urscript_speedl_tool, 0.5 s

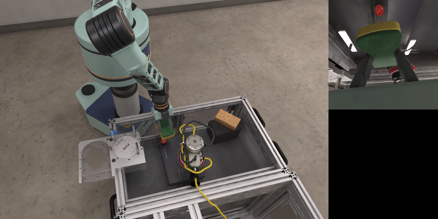R 9 923 608, 13 94 -31, 92 0 39, 41. Camera 939, 0 78 62, 100 0 0

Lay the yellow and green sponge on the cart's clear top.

speedl(in_tool([0.000, 0.000, 0.000, 0.00, 0.00, 0.00]), a=5)
rq_move(128)
